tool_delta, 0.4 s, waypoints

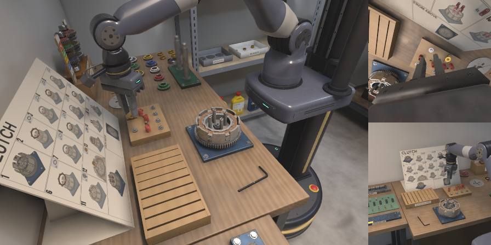R -189 359 517, -1 100 0, -90 -1 44, 22. Base. Camera 1344, -5 63 78, 100 8 0

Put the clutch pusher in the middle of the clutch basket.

R498502546500500500500
